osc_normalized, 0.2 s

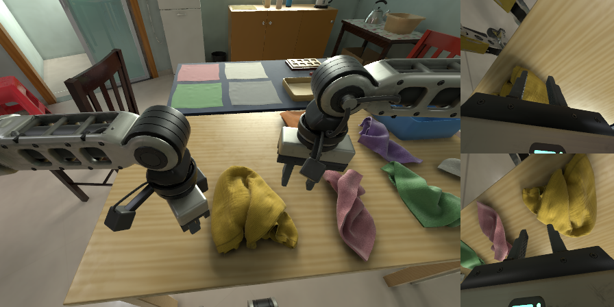R 333 -172 915, 0 0 -100, 30 95 0, 40. L 293 58 881, 0 0 -100, 87 50 0, 39. Base. Head -6 46. Camera 120 -8 1234, 69 -7 -72, -10 -99 0

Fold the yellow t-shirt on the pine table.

[-0.122, -0.025, -0.022, 0.002, 0.011, 0.205, 0.27, 0.000, 0.007, -0.003, 0.002, 0.000, -0.011, 0.30, 0.000, 0.000, 0.000, 0.000, 0.000]
